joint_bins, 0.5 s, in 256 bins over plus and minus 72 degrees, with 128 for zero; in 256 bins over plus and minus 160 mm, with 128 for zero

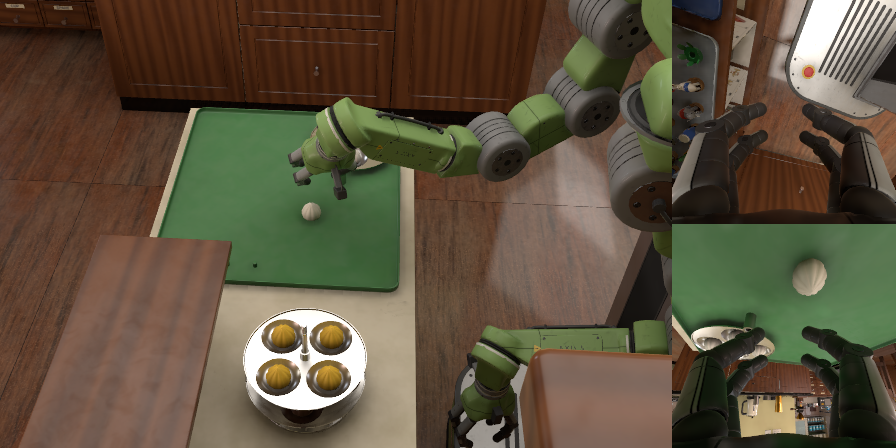R joints -25 6 49 63 80 149 102, 559 -132 903, 24 -53 -82, 90 43 -1, 40, tips 19 -28 147, 18 28 147, -18 28 147, -18 -28 147. L joints -4 -36 6 104 26 -88 50, 213 188 560, 0 0 -100, -94 -34 0, 39, tips 18 27 147, 18 -27 147, -18 -27 147, -18 27 147. Torso joints 643. Base. Camera 397 997 1889, 8 -70 -71, -99 -12 1

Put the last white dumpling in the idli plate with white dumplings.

123 139 122 120 130 126 136 82 128 128 128 128 128 128 128 128 128 128 128 128 128 128 128 128 128 128 128 79 128 128 128 128 128 128 128 128 128 128 128 128 127 128 128 128
